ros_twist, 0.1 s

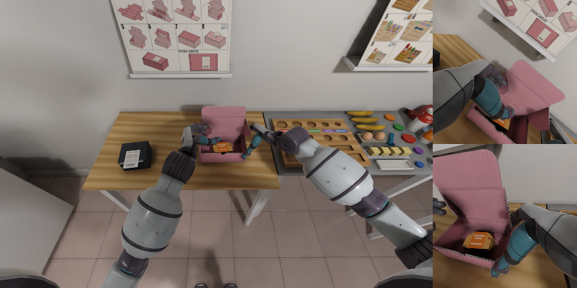R 648 -127 65, -1 62 -79, 100 0 -1, 119, tips 21 -16 151, 29 130 153, 6 127 155. L 618 26 166, 55 -70 -46, -76 -65 8, 67, tips 21 -16 153, 29 -103 154, 6 -103 154. Base. Head 0 52. Camera 132 0 718, 62 0 -79, 0 -100 0

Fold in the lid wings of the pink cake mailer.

right_twist: {linear: {x: 0.000, y: 0.000, z: 0.000}, angular: {x: 0.00, y: 0.00, z: 0.00}}
right_gripper: {position: 0.108}
right_thumb: {thumb_x: 0.000, thumb_y: 0.000, thumb_z: 0.000}
right_index: {index_x: 0.000, index_y: 0.000, index_z: 0.000}
right_middle: {middle_x: 0.000, middle_y: 0.000, middle_z: 0.000}
left_twist: {linear: {x: 0.094, y: -0.063, z: 0.016}, angular: {x: 0.00, y: 0.00, z: 0.00}}
left_gripper: {position: 0.070}
left_thumb: {thumb_x: 0.000, thumb_y: 0.000, thumb_z: 0.000}
left_index: {index_x: 0.000, index_y: 0.000, index_z: 0.000}
left_middle: {middle_x: 0.000, middle_y: 0.000, middle_z: 0.000}
cmd_vel: {linear: {x: 0.000, y: 0.000}, angular: {z: 0.00}}
head: {pan: 0.00, tilt: 0.00}
